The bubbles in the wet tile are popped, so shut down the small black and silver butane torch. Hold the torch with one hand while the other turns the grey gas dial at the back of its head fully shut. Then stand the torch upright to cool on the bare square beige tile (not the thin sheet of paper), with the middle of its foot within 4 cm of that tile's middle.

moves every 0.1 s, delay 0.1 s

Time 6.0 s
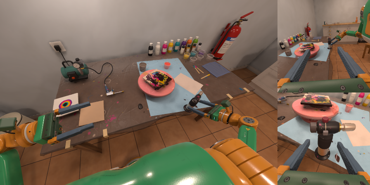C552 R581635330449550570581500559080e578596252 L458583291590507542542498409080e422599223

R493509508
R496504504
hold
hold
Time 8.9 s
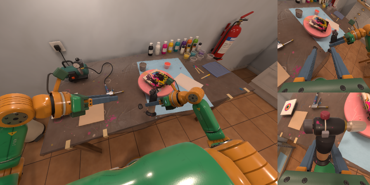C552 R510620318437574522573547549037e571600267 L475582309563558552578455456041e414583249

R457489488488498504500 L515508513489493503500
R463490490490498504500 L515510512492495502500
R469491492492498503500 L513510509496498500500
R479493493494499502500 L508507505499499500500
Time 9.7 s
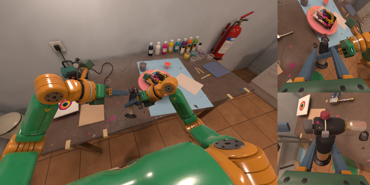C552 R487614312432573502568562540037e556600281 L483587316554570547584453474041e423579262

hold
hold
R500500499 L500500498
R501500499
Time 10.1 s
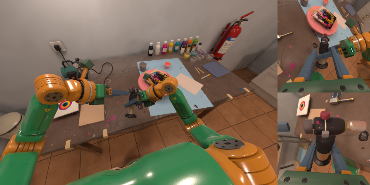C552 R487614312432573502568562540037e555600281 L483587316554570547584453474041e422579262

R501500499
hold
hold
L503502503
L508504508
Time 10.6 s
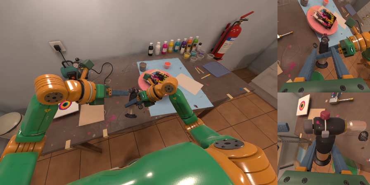C552 R487614312432573502568562540037e556600281 L483587316554570547584453474041e422579262

L511505511499499500500
L512506512
L511507511
L510508509
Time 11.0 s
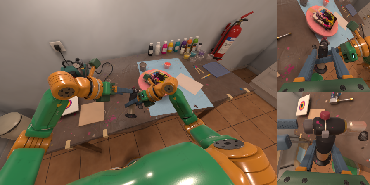C552 R487614312432573502568562540037e556600281 L487590321554570547584452475041e426579265

L508508507
L505507504
L503503502
hold
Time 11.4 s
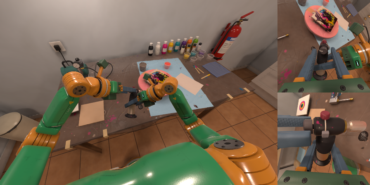C552 R487614312432573502568562540037e555600281 L491593325554570547584453475041e429581266

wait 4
L500499498
hold
hold
hold
L500500498500500500460
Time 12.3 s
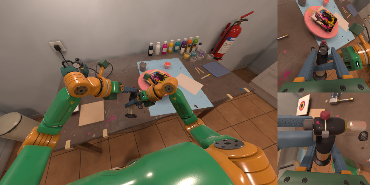C552 R487614312432573502568562540037e555600281 L491593325553570547584453475041e430581266

hold
hold
hold
L500499499504505503500
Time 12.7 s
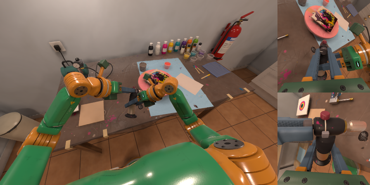C552 R487614312432573503568562540037e556600281 L491593325553570547585453475020e430581266

L500499499511514509500
L500500499518524516500
L500500499524532521500
L500499498527537524500
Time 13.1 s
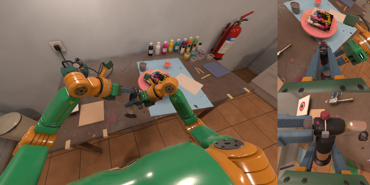C552 R487614312432573503568562539037e556600281 L491594325553570547578481440020e427578266

L500499498528538525500
L500499498529538525500
L500500498528538525500
L500500498525535523500
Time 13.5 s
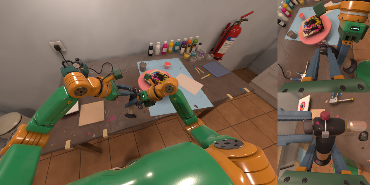C552 R487614312432573503568562539037e556600280 L491593325553570548539530413020e425575266

L500500498521529520500
L501500498514520513500
L501500497506510506500
L500500498
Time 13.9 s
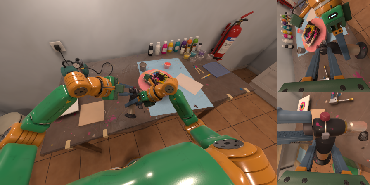C552 R487614312432573503568562539038e556600280 L491593325554570547498557418020e423572266

hold
L499500498500501501500
hold
L500501498
L500501498500501501520
hold
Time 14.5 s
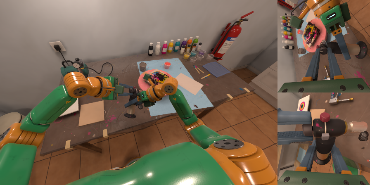C552 R487614312432573503568562539037e556600281 L491593325554570548497558419020e423572266

hold
L500499499
L496493495
L488481488
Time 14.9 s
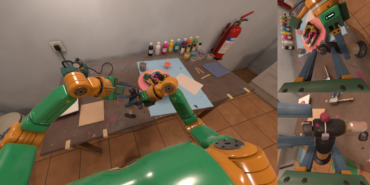C552 R487614312432573502568562540037e556600281 L491593325553570547496558418040e423572266

R493501499503499500500 L482470483
R480505501508496500500 L480462481
R469507502512493500500 L481459482
R462508503515492501500e478505500 L483459485
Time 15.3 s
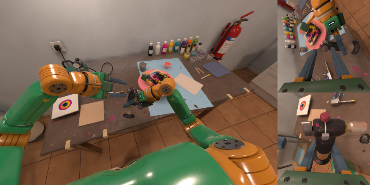C552 R481616313432573505566559547037e552600282 L484580318553570547496558419040e417564263

R459507504517492501500e476505499 L487462488
R459505503518491501500e476502500 L491468490
R459504503518491501500 L494478492
R458503503517491501500 L498489496
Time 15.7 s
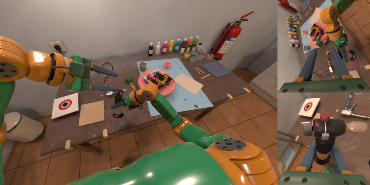C552 R466619314430571512559548565037e544601282 L479566314553570547496558418040e416557263

R458502503517491502500
R459501503518491502500
R459502502518490501500
R459503502517490501500
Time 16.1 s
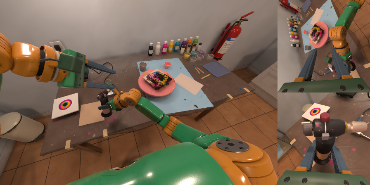C552 R446621316426565520547527584037e531599283 L478563313553570547496558418040e416556263

R459505503517491502500
R460509503517491502500
R465514501515492501500
R474520500512494501500
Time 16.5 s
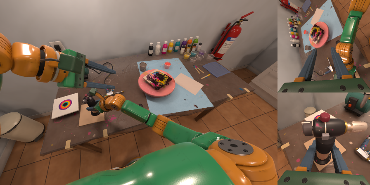C552 R428625318422558524534507594037e520594283 L478563313553570547496558418040e416556263

R485521500508496501500e485490500
R494519501
R500512501 L502500499
R502505499501500500500
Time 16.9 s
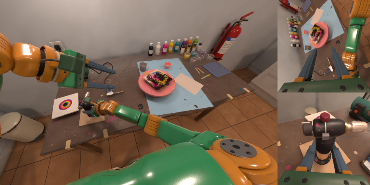C552 R421633318420555526530498595037e516592282 L478563313553570547496558418040e416556263

hold
hold
hold
hold
hold
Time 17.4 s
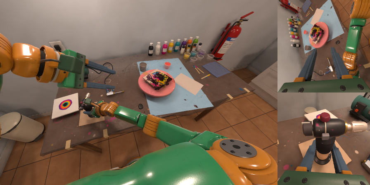C552 R421635318420555526530498595037e515592282 L478563313554570547496558418040e416556263

R502498498 L503500500
hold
hold
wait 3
R502498499e502496507
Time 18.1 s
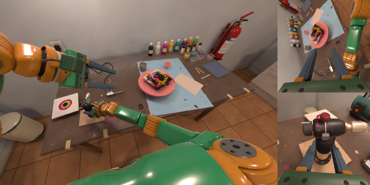C552 R421635318420555526530498595037e515592282 L479563313554570547496558418040e416556263

Re502494509
R502500499 L502500499
R501503499
R501504498
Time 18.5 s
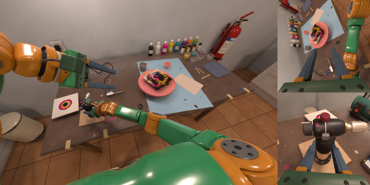C552 R422635318420555526530498595037e516591284 L479563313554570547496558418040e416556263

R502504498
R502504499
R502504499
R501503499
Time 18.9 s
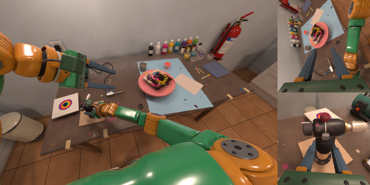C552 R422637318420555526530498595037e515590284 L479563313554570547496558418040e416556263

R502504499
R502505499
R502499499
hold
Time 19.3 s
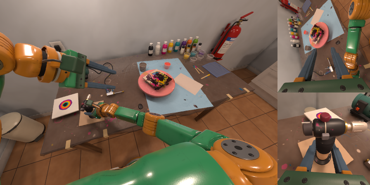C552 R421638319420554526530498595037e513590284 L478563313553570547496558419040e415556264

R500499499
hold
hold
hold
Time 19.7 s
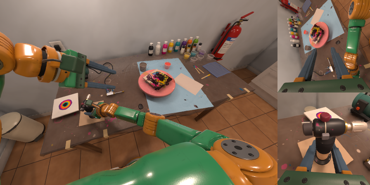C552 R421638318420555526530498595037e514590283 L479563313554570547496558418040e416556263

R502499498500500500540 L501500499500500500540
R502499499500500500540
R502499499500500500530
hold
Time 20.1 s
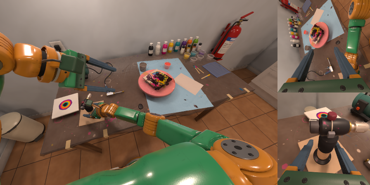C552 R421638318420555526530498595077e514590283 L479563313554570547496558418079e416556263

R505498497
R513492494
R523484491
R533479489500500501500
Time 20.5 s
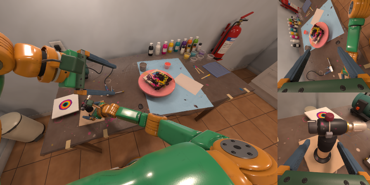C552 R425636317421555526530498595080e522595284 L479563313554570547496558418080e416556263

R538478488
R537480487
R532484488
R527488490
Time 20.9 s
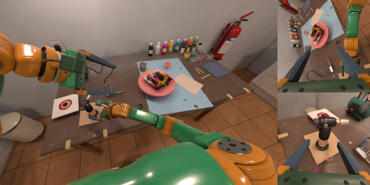C552 R438628313420554526530498595080e535599284 L478563313554570547496558418080e416556263

R522491492
R512495495
hold
R500500499
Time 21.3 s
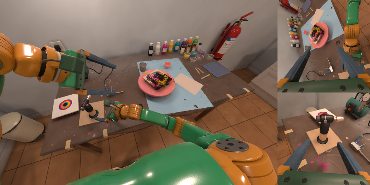C552 R447624310420554526530498595080e544600283 L478563313554570547496558418080e416556263

hold
hold
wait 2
R500500500
hold
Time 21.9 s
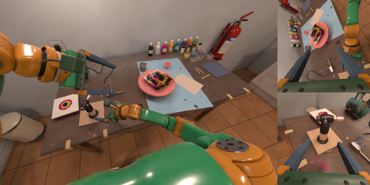C552 R447624310420554526530498596080e544600283 L478563313554570547496558418080e416556263

hold
hold
hold
hold
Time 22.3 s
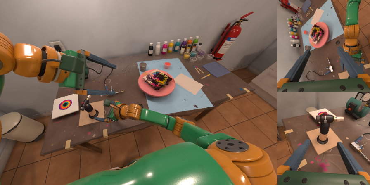C552 R447624310420554526530498596080e544600283 L478563313554570547496558418080e416556263

R501500499
hold
hold
hold
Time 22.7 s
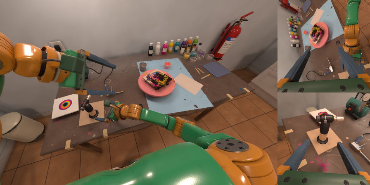C552 R447624310420554526530498596080e544600283 L478563313554570547496558418080e416556263

done
